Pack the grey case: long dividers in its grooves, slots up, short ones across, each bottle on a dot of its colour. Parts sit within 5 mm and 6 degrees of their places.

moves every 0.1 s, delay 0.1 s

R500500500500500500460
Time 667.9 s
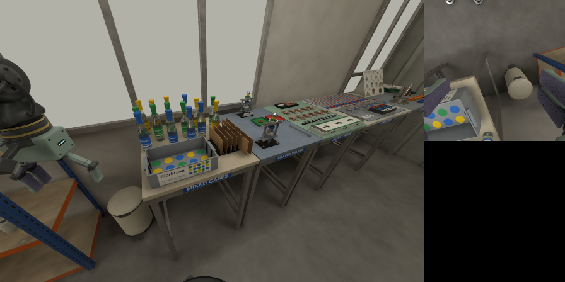C534 R414576308500600500401500487120e421549225 E493534

R501499505503499502460
R502497512509499505460
R503494523517497509460
R504490533525495513460e501508484
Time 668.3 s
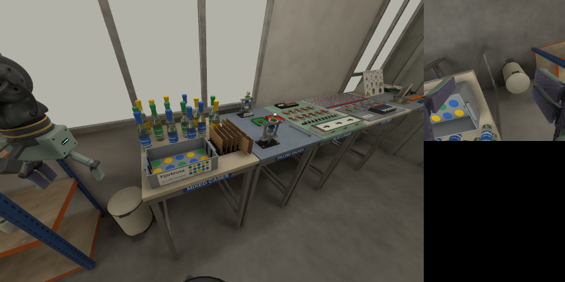C534 R414576312495600508401496486105e421550224 E493534

R505485542533493512460e500513481
R506479547540492510460e497524479
R506473547543491504460e494532482
R506469544544492498460e492539486
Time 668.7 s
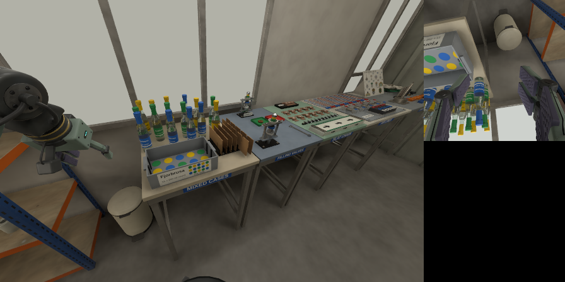C534 R416569329476582551405490471069e421555217 E493534

R507466541544494492460e490546493
R509464538544496488463e489551500
R511462534541499484500e489551510
R513458532541501481500
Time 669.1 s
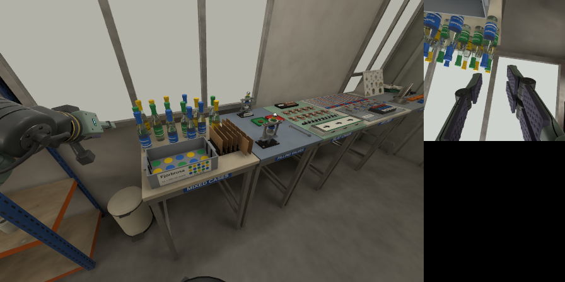C534 R419555346477542588408521466033e418572215 E493534

R515454529539504478500
R519451526539507477500
R522446522538510476500e496558555
R524443517538512475500e502557565
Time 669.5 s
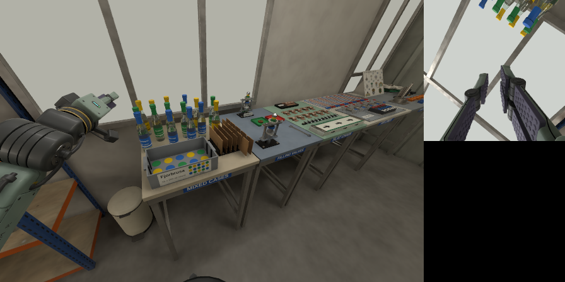C534 R426536357490495599420559495018e413594227 E493534

R523444511535514476500
R521448506533515477500
R519451503532516475500
R516455501531518473500e541544587
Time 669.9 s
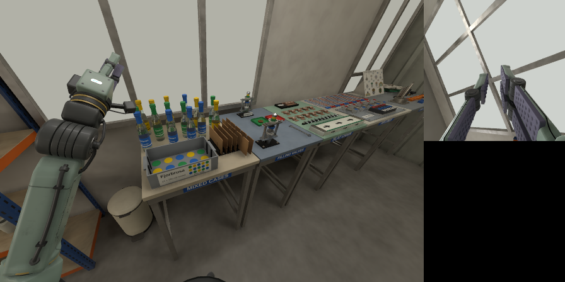C534 R435513361499451587446574541018e416614255 E493534

R514463503530520473500e551538584
R512472504528520474500e562534580
R511484508524520475500e572530574
R513492511522520475500e579525567
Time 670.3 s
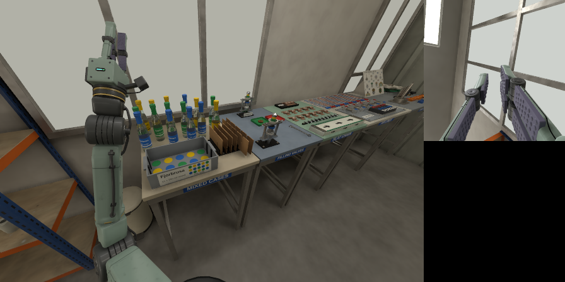C534 R441498361497421562488562578018e433629287 E493534

R514498514521520476500e585519559
R518501514520520478500e590513550
R522504514519521479500
R524506512519521479500
